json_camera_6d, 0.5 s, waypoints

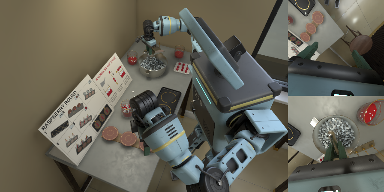R 39 -317 1564, 6 65 76, -59 -59 55, 15. L -3 165 829, -1 67 74, 21 72 -66, 110. Base. Camera 1970, 1 -68 -74
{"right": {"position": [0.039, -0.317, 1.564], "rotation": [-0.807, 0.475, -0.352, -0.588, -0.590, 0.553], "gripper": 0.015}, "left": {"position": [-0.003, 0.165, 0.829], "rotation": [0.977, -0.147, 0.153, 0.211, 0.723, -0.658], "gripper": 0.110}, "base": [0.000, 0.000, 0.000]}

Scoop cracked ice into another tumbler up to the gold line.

{"right": {"position": [0.036, -0.300, 1.559], "rotation": [-0.536, 0.702, -0.469, -0.841, -0.396, 0.368], "gripper": 0.000}, "left": {"position": [-0.003, 0.166, 0.829], "rotation": [0.977, -0.147, 0.153, 0.212, 0.723, -0.657], "gripper": 0.110}, "base": [0.000, 0.000, 0.000]}
